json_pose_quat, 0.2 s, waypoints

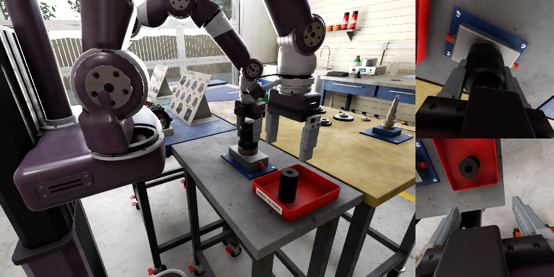R 386 -266 193, 0 1 -100, -1 -100 -1, 91. L 467 -20 113, 0 0 -100, -23 97 0, 59. Base. Camera 40 -571 407, 40 82 -40, 89 -45 -5
{"right": {"position": [0.386, -0.266, 0.193], "rotation": [0.003, -1.000, 0.005, 0.001], "gripper": 0.091}, "left": {"position": [0.467, -0.020, 0.113], "rotation": [0.001, 0.114, -0.993, -0.002], "gripper": 0.059}, "base": [0.000, 0.000, 0.000]}

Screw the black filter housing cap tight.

{"right": {"position": [0.385, -0.266, 0.193]}, "left": {"position": [0.466, -0.022, 0.113], "rotation": [0.002, 0.105, -0.994, -0.002], "gripper": 0.049}}
